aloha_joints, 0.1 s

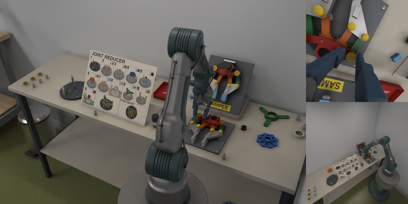R joints -20 26 114 8 40 -4, 482 187 909, -3 9 -100, -31 95 9, 32. Torso joints 143. Base. Camera -572 -524 1911, 59 56 -59, 66 -75 -5
[-0.347, 0.451, 1.985, 0.140, 0.705, -0.078, 0.35, 0.143, 0.000, 0.000, 0.000]

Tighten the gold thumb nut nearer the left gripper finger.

[-0.349, 0.457, 1.974, 0.117, 0.753, -0.562, 0.35, 0.143, 0.000, 0.000, 0.000]
